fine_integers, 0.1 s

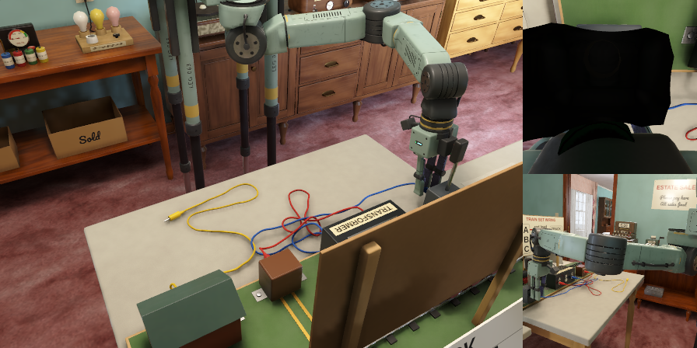R 749 213 53, 11 1 -99, 7 -100 -1, 23. Base. Camera 1258 -431 650, -72 33 -61, 42 91 -1
74898,21251,5314,-31257,-1083,-1665,2347,0,0,0

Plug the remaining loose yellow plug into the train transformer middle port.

74730,21153,5806,-31258,-1086,-1661,2346,2,-2,-1
